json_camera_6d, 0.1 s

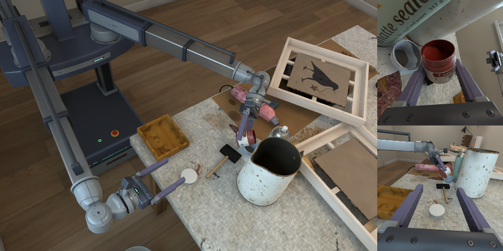R -48 137 797, 75 -41 52, 64 65 -41, 70. L 195 51 972, -34 93 -17, -44 -32 -84, 56. Camera 873, 8 -59 -81
{"right": {"position": [-0.048, 0.137, 0.797], "rotation": [0.169, -0.645, -0.745, 0.642, 0.646, -0.413], "gripper": 0.070}, "left": {"position": [0.195, 0.051, 0.972], "rotation": [0.834, 0.208, -0.512, -0.438, -0.317, -0.841], "gripper": 0.056}}

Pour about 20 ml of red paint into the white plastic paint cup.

{"right": {"position": [-0.059, 0.138, 0.779], "rotation": [0.128, -0.621, -0.774, 0.642, 0.646, -0.412], "gripper": 0.070}, "left": {"position": [0.195, 0.053, 0.970], "rotation": [0.882, 0.248, -0.402, -0.329, -0.287, -0.900], "gripper": 0.046}}
